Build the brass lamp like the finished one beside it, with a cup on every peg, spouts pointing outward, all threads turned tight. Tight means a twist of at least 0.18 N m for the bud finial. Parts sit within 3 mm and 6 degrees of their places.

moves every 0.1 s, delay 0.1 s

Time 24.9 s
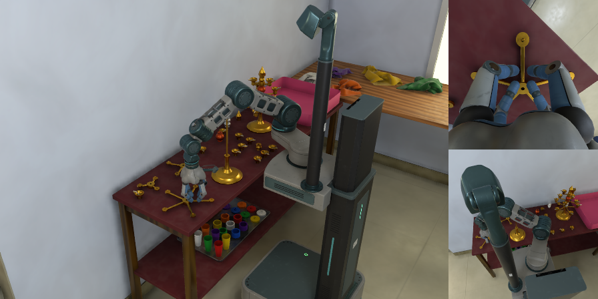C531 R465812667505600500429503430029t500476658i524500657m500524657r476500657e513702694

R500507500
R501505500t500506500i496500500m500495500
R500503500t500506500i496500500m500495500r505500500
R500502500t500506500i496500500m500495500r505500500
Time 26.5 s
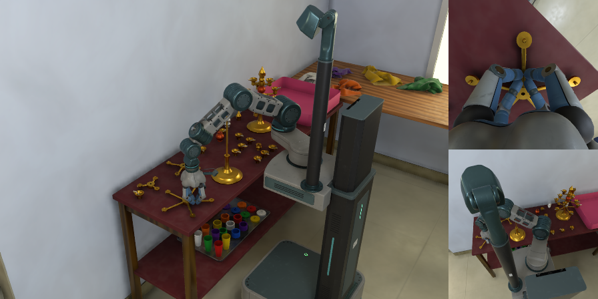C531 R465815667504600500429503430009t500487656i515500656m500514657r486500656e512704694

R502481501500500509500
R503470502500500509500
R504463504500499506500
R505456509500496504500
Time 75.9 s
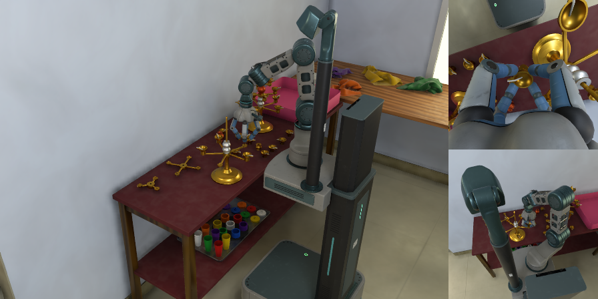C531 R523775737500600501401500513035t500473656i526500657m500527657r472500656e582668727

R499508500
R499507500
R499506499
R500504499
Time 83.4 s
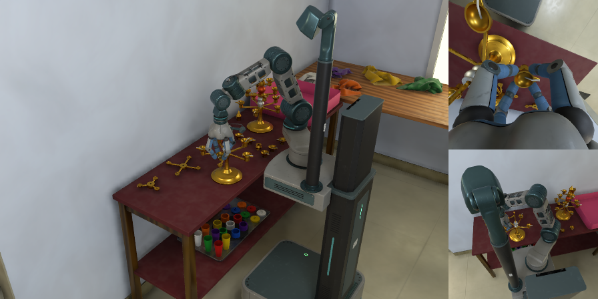C531 R494773694500600500412500452035t500474657i528500658m500528658r474500657e553674716

hold
hold
Ri486501494r513501494
Ri486501494r513501495
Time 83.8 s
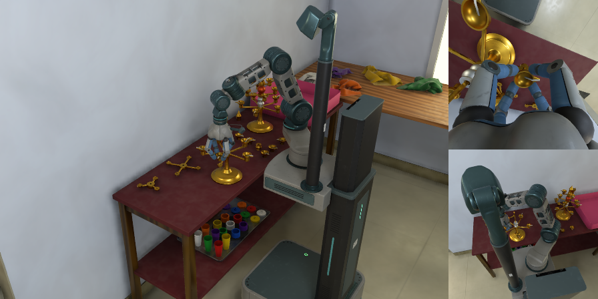C531 R493773694499600500412499452035t500474657i528500658m500528658r474500657e553674716

Ri486501494r513501495
Ri486501494r513501495
Ri486501494r513501494
R500501500i486501494r513501494
R500506499499502499500i486501494r513501494
R500510498499503499500i486501494r513501495
R499510499i486502494r513501495
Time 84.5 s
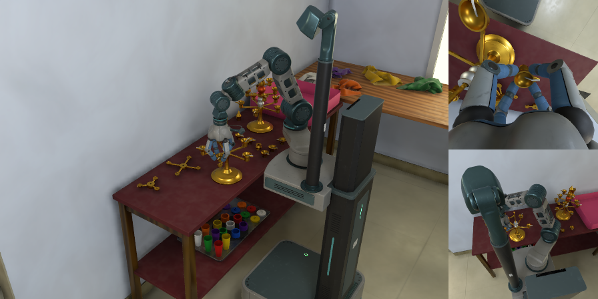C531 R493775694500600500412499453035t500474657i528500658m500528658r474500657e552674716

R499508500i486502494r513502495
R500507501i486502494r513502495
R501507501i486502494r513502494
Ri486502494r513502494
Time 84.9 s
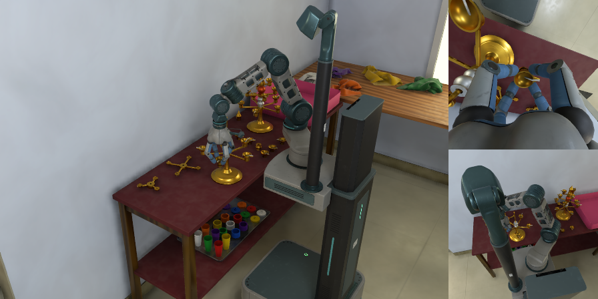C531 R493779694500600499411500455035t500474657i528500658m500528658r474500657e550675715

R500501500i486502494r513502494
R500500500i486502494r513502495
Ri486502494r513502495
R500500500500501500500i486502494r513502495
R498500501500502500500i486502494r513502494
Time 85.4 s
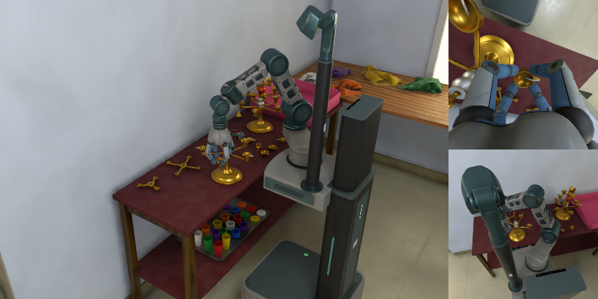C531 R493780694500600499411499455035t500474657i528500658m500528658r474500657e550675715

R497500501500503500500i486502494r513502494
R498500501500503500500i486502494r513502494
R499500500i486502494m500486494r512502495
Ri486502494r512502495
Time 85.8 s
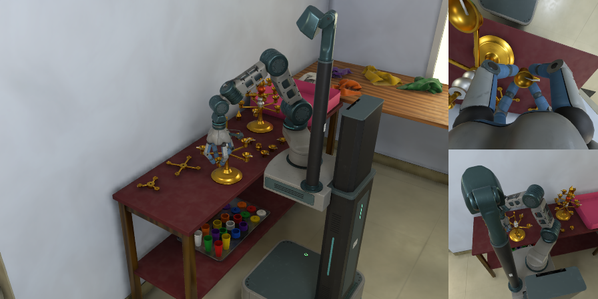C531 R492780694500600499409500458035t500474657i528500658m500528658r474500657e549675715

Ri486502494r512502495
Rt500505498i490501496m500489495r509501496
Rt500502500i496501499m500496499r503500499
Rt500499500i501500500m500501500r499500500
Rt500497500i503500500m500503500r497500500
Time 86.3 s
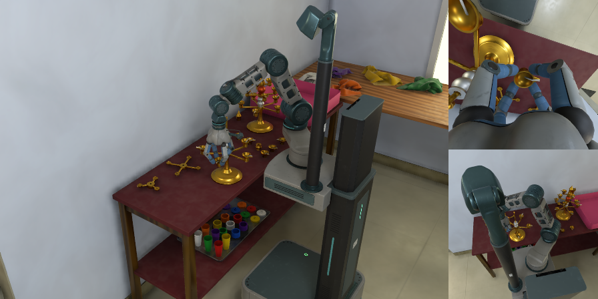C531 R492780694500600499409499458036t500474658i528500658m500529658r473500657e549675715

Rt500495500i505500500m500505500r495500500
Rt500496500
Rt500497500i502500500m500502500
Rt500498500r498500500
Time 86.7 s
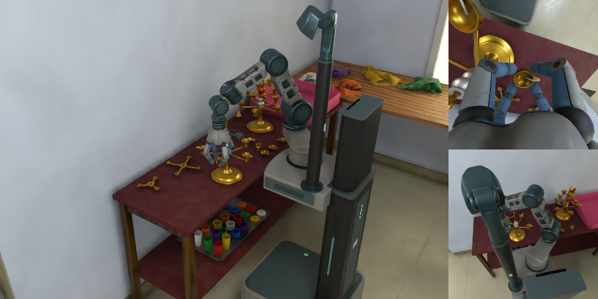C531 R492780694500600499409499458046t500469657i533500658m500534658r468500657e549675715

R500499500
hold
R500497500
R500485500
R497474500500502500500
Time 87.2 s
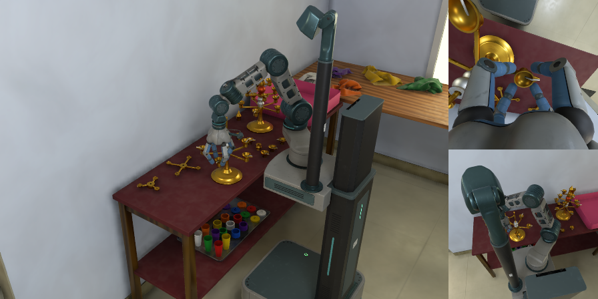C531 R492779694500600499409500458047t500467658i533500658m500534658r467500657e549675715

R482476498500509500500
R465487497500516500500t500505500i494500500m500494500r505500500
R450502498499523500500
R444513502499529500500t500505500i494500500m500494500r505500500e453523493
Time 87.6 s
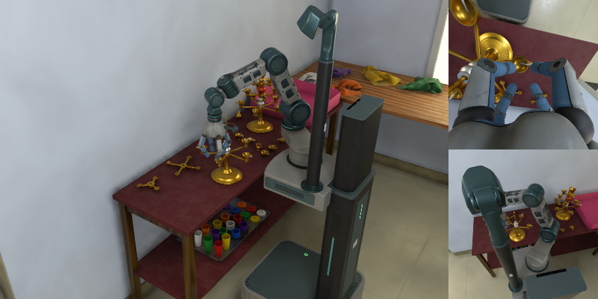C531 R484770694500600499405499470045t500468658i532500658m500533658r468500657e547675715

R445520508500533500500t500505500i495500500m500494500r505500500e452526494
R449525514500536500500t500503499i495500498m500496498r503500499e456527498
R454528521500537500500t500506498i491500497m500491497r508500497
R459532528499537500500t500501499i497500499m500497499r502500499
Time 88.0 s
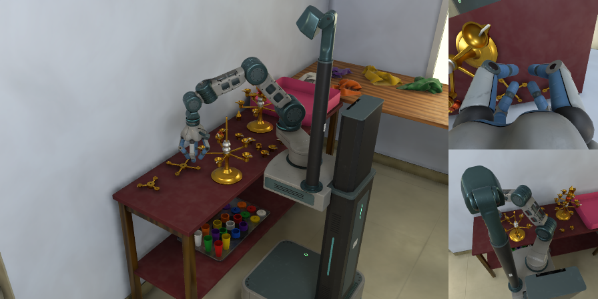C531 R462778697500600499401501516032t500475657i525500658m500525658r474500657e527685713

R466534534499536501500t500504499i494500498m500494498r506500498
R474536539500536501500t500497501i503500501m500503501r497500501
R482537543500534501500t500501500i498500500m500499500r501500500
R487537545500531501500t500498501i504500502m500504502r497500502
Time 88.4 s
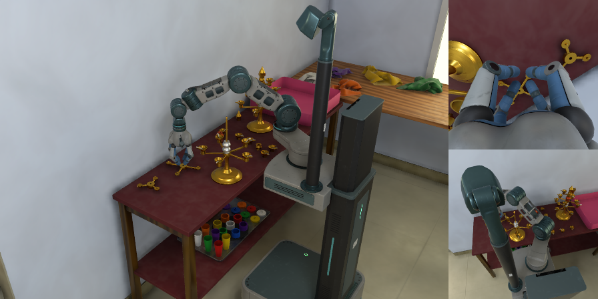C531 R447792711500600498423502564023t500478656i520500656m500520656r479500656e512696718

R494534543500526501500
R499528536500519500500t500499501
R501516521500510500500
R500506507500504501500
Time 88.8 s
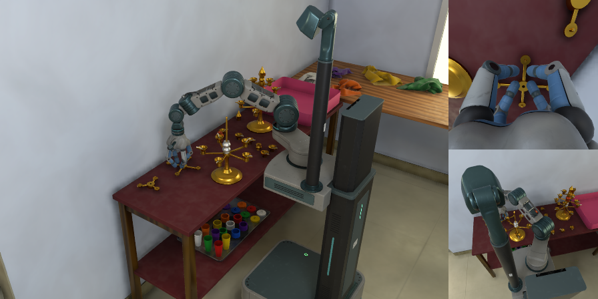C531 R444806728500600497452502588028t500476657i523500657m500524657r476500657e507705726

hold
hold
hold
R500509500e499509501
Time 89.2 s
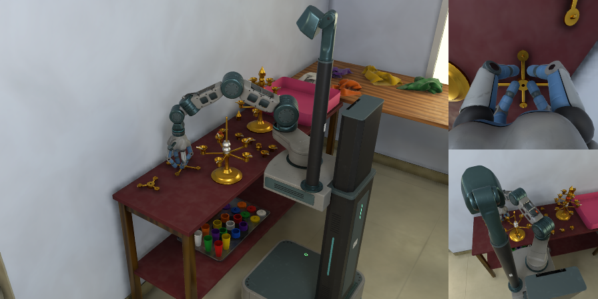C531 R444807730499600497456502590029t500476658i524500658m500524657r476500657e507705727

R500518500
R500518500
R500512500t500505500i495500500m500495500r505500500
R500507500
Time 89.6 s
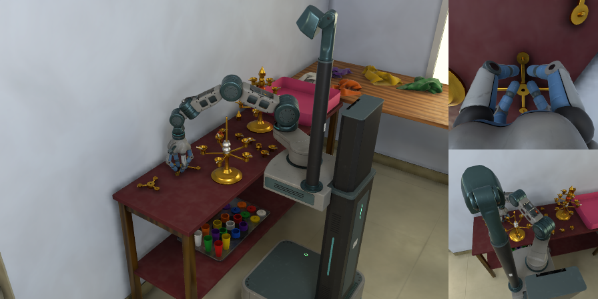C531 R444813730499600497456502590029t500476658i524500658m500524657r476500657e506709727

R500504501t500505500i494500500m500495500r505500500
R500503500t500505500i494500500m500495500r505500500
Rt500503500i494500500m500495500r505500500
R500501500t500499500i497500500m500495500r505500500
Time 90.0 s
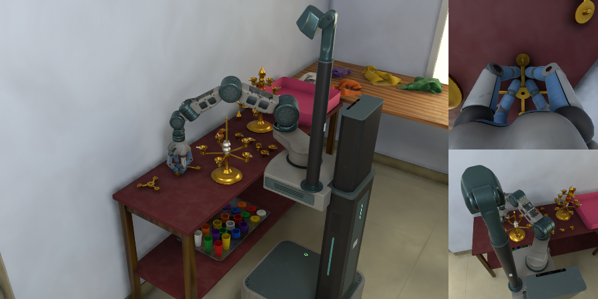C531 R444815730499600497456502590018t500481658i518500658m500519658r481500658e505710727

R500501500t500505498i493500497m500494497r507500497
Rt500515492i478500487m500480488r521500488
Rt500524486i466500476m500468477r533500477
Rt500525484i463500472m500465474r536500473
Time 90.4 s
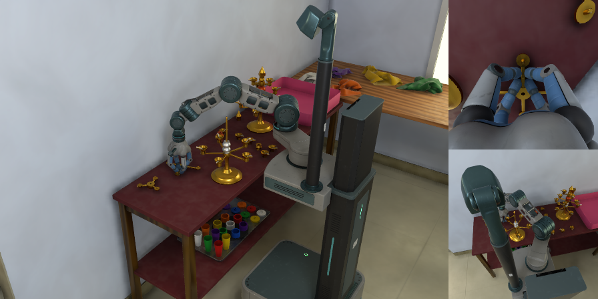C531 R444815730499600497456502590014t500483657i516500658m500516658r483500658e505711727

hold
R500498500501500500500
R500491500503500499500t500523486r534500475
R500482499505499498500
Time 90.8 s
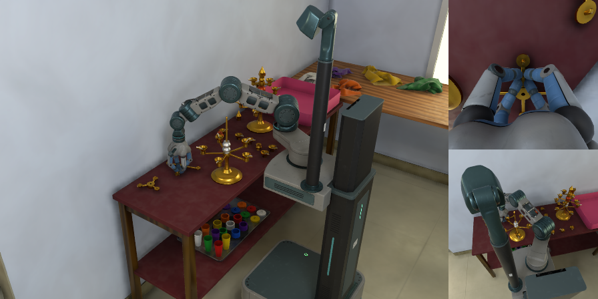C531 R444815730499600498455501590009t500486656i514500657m500514656r486500656e505711727

R501470498505497498500
R503460496504493499500
R507455493502487500500
R511455489501483499500
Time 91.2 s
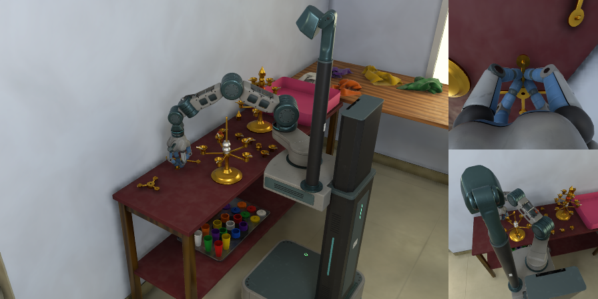C531 R445804729501600504451497587009t500486656i514500657m500514656r486500656e507704724

R514457486500480499500
R516459485500478499500
R518460486500477499500
R518461485499476499500
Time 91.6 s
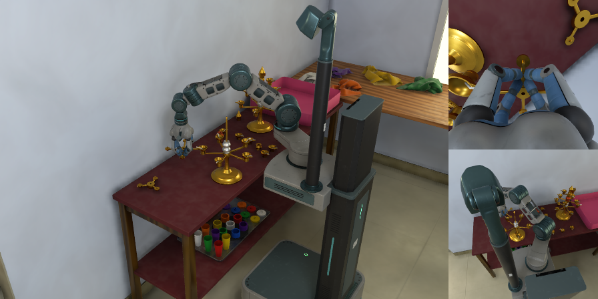C531 R450787724500600504428497570009t500486656i514500657m500514656r486500656e516692721

R519462485499475500500e525482498
R521463486500474500500e528485498
R522464487500474500500e526483498
R522465488500474500500e525481498
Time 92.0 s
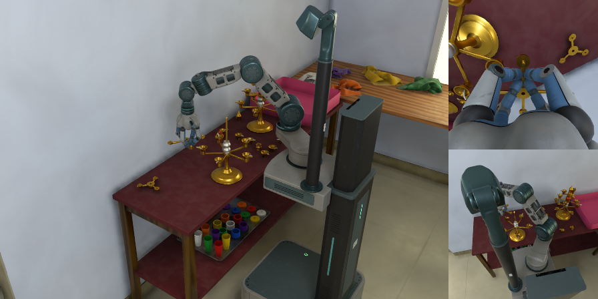C531 R457773718499600503410498544009t500486656i514500657m500514656r486500656e528684720

R522465489500474500500e525483499
R524465489500474500500e527486500
R526466491500474500500
R527467492500474500500
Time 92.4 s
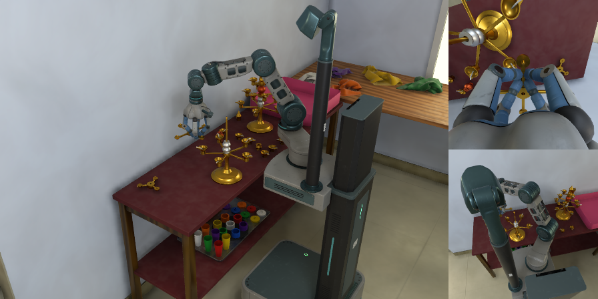C531 R466758713498600502400498507009t500486656i514500657m500514656r486500656e540677720

R528467494501474500500
R530468496501474500500
R532470499500475500500
R533471503500476501500
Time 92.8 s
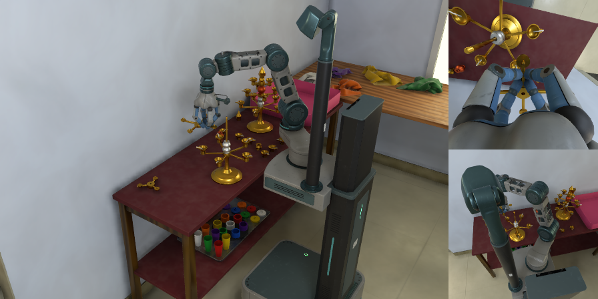C531 R480743709497600501407497464009t500486656i514500657m500514656r486500656e553671721

R536475508500477501500
R539479511501478501500
R539487517501480501500
R538494522500482501500
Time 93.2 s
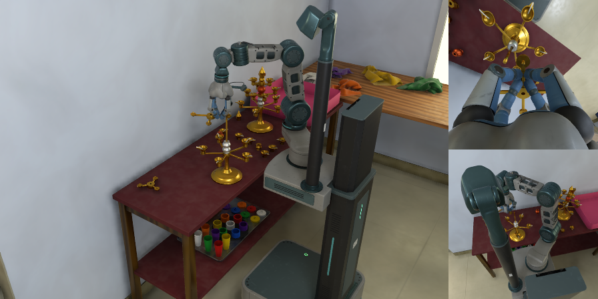C531 R495732712495600500425496434009t500486656i514500657m500514656r486500656e569668724

R533502523500486500500t500522487i464499473m501466475r534499474
R525505521500491500500
R513504512
R504501504500499500500
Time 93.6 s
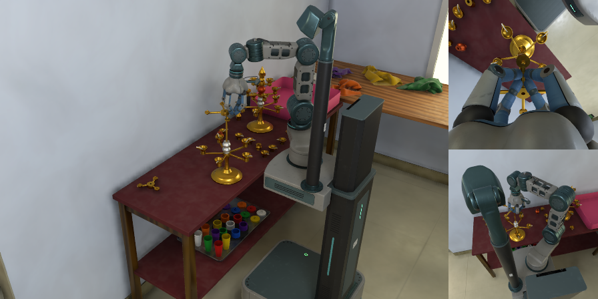C531 R509732720495600499440496420009t500486656i514500657m500514656r486500656e585668726

hold
R500499500
hold
hold
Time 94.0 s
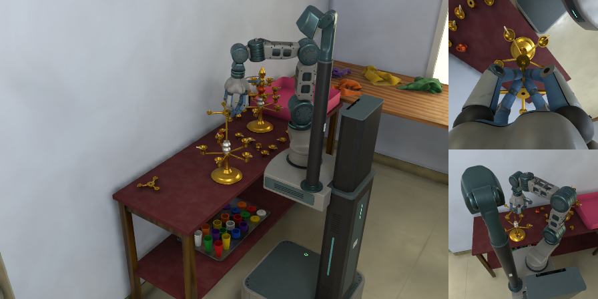C531 R510733722495600499441496419009t500486656i514500657m500514656r486500656e586668726

hold
hold
R499501500502500499500
R499502500503501499500
R500504499502501499500
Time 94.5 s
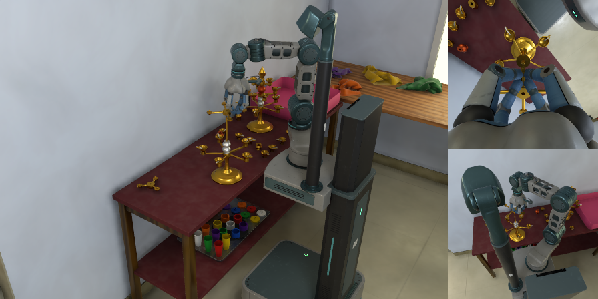C531 R510733722495600499441496419009t500486656i514500657m500514656r486500656e585668726

R501504500
R501505500
R500505499
R500504499
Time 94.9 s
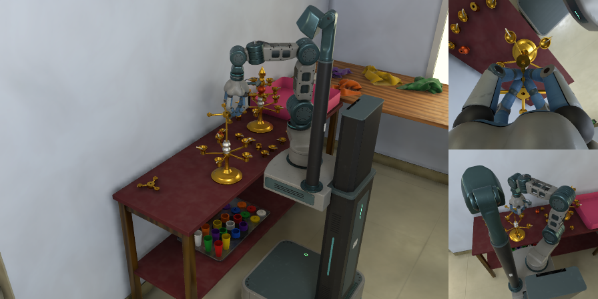C531 R510736722497600502440500420009t500486656i514500657m500514656r486500656e584668726

R500503500t500521487i464499472m501466475r534499474
R500502501
hold
hold
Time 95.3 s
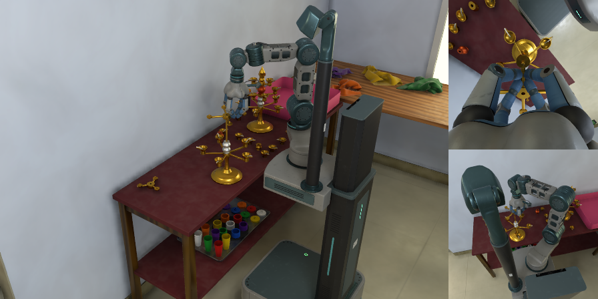C531 R510737722497600502441500420009t500486656i514500657m500514656r486500656e584668726

R501518500500500503500
R501538500499500506500i464499473m501466475r534499474
R502548501499500506500i464499473m501466475r534499474
R501547501499500505500i464499473m501466475r534499474
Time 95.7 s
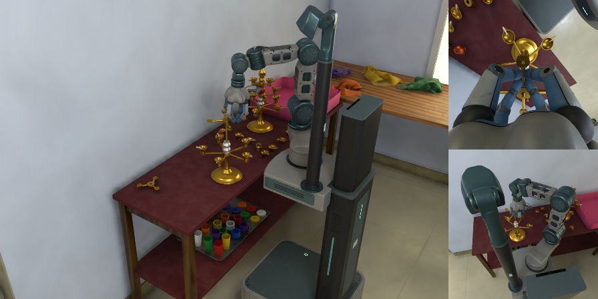C531 R510743722495600502441498420009t500486656i514500657m500514656r486500656e585668726

R501542500499500504500i464499472m501466474r534499474
R501535500t500516491i472499481m501473482r527499482
R501524500t500506497i490500495m500490495r510500495
R501519501t500499500i501500500m500502500r499500500
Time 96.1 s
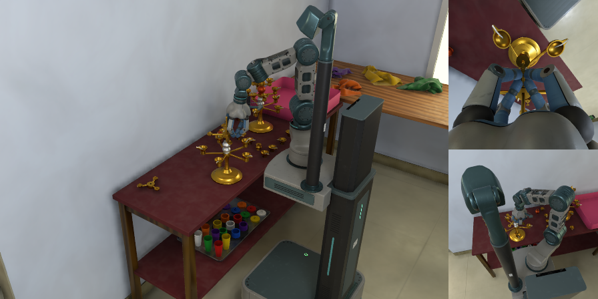C531 R510763722488599500441493419009t500486656i513500656m500514656r486500656e583668726

R501518501t500497500i503500500m500504500r497500500
R501513501t500495500i505500500m500505500r495500500
R500502500t500493500i509500500m500507500r493500500
Rt500492501i508500501m500507501r492500501
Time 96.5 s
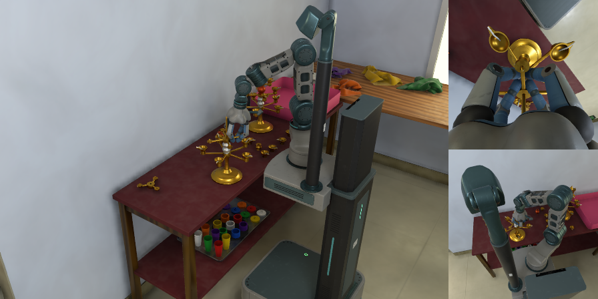C531 R510768722488599500441493420015t500483656i516500657m500518657r483500657e581668726

Rt500495501m500505501r495500501
Rt500498501
hold
R501491500
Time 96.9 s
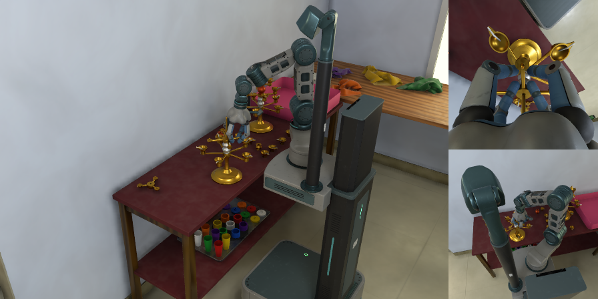C531 R510768722488599500441493420029t500475657i524500657m500524657r476500657e581668726

R503476500
R506466505
R510465511t500499500i502500500m500502500r498500500
R513482523t500488500i513500500m500512500r488500500
